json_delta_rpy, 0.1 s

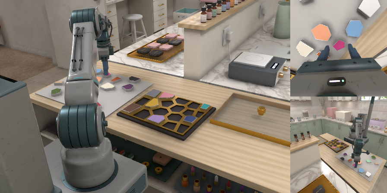R 597 407 43, 0 1 -100, 76 65 0, 62. Camera -381 -544 609, 71 53 -47, 57 -82 -5

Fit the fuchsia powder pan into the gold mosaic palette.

{"arm": {"position": {"x": 0.0, "y": 0.2, "z": -4.1}}}
